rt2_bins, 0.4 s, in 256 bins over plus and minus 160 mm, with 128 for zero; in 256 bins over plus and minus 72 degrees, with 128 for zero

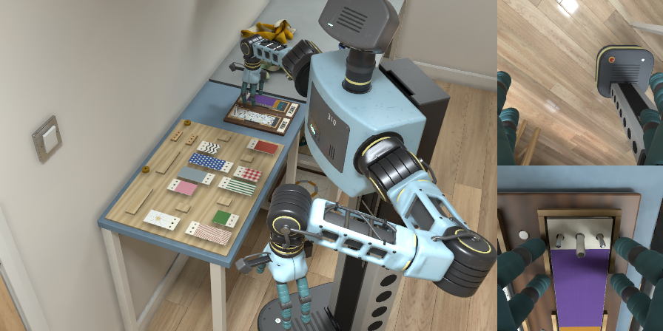R 24 -723 32, -2 0 -100, -65 -76 1, 57, tips 19 -36 130, 19 37 131, -19 36 131, -19 -37 131. L 384 369 397, 0 0 -100, 0 -100 0, 112, tips 19 66 131, 19 -66 131, -19 -66 131, -19 66 131. Base. Camera 676 936 1288, -27 -69 -67, -94 35 2

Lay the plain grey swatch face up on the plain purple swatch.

0 135 135 156 128 128 137 4 128 106 128 128 150 128 128 151 128 128 106 128 128 128 128 128 128 128 0 128 128 128 128 128 128 128 128 128 128 128 128 128 128 128
